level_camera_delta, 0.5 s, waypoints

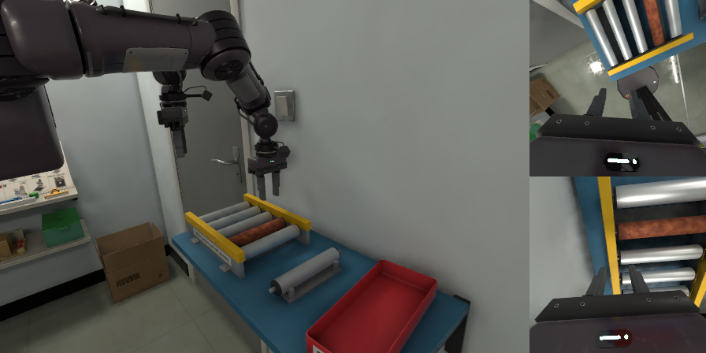R -7 311 810, -1 100 0, -79 -1 -61, 40. L -240 155 775, 0 100 0, 13 0 -99, 40. Base. Camera 423, -2 30 95, 100 7 0

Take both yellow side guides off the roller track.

R501500499500500500500 L536588447500568499500 B500500500
